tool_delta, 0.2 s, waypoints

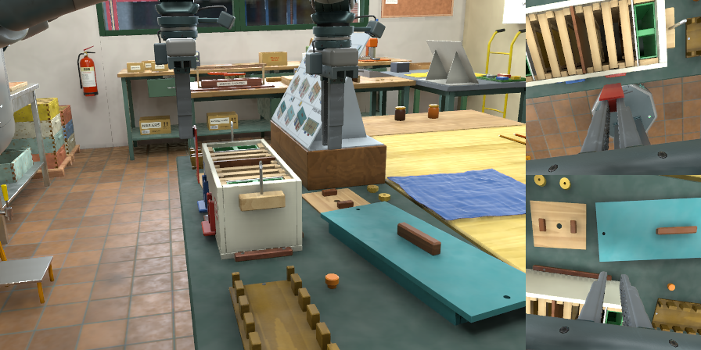R 120 205 885, 0 100 0, 19 0 -98, 22. L -148 181 898, -1 100 1, 19 1 -98, 12. Base. Camera 393, -1 29 96, 100 3 0

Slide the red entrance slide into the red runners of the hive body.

R500500500500500500500 L518511515499501500495 B500500500
